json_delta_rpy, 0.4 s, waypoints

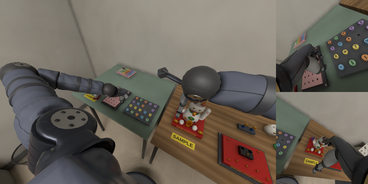R 433 85 270, 0 0 -100, 100 0 0, 96, tips 15 -12 123, 21 106 124, 4 106 125, -13 107 122, -28 104 102. L 398 453 54, 2 1 -100, -96 -28 -2, 13, tips 15 -27 124, 15 -66 126, 6 -44 74, -10 -41 65, -22 -39 59. Base. Camera 111 56 601, 53 49 -69, 67 -74 0

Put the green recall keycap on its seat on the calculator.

{"right": {"position": {"x": 0.2, "y": -0.2, "z": 0.1}}, "left": {"position": {"x": -14.7, "y": -80.2, "z": -0.7}, "rotation": {"roll": 0.0, "pitch": -0.1, "yaw": 26.6}, "thumb": {"thumb_x": 0.2, "thumb_y": -0.5, "thumb_z": 0.0}, "index": {"index_x": -0.2, "index_y": 0.3, "index_z": -0.1}, "middle": {"middle_x": 0.1, "middle_y": -0.3, "middle_z": 0.3}, "ring": {"ring_x": 0.0, "ring_y": 0.9, "ring_z": 0.7}, "little": {"little_x": 0.3, "little_y": 0.0, "little_z": 0.0}}}
